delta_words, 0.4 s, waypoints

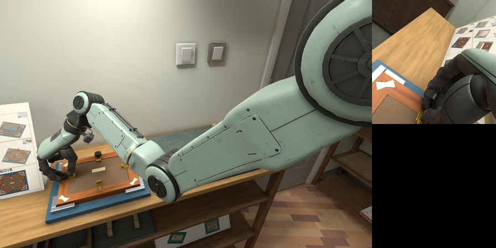R -385 518 498, 0 100 0, -93 0 -37, 14, tips 18 37 148, 31 71 150, 8 70 149, -13 48 75. Base. Camera 588, 3 52 85, 100 -5 0

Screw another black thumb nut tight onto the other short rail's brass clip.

R left 1 near 2 cw 31 close 14t504526491i497486494m499488495r500501495 B500500500
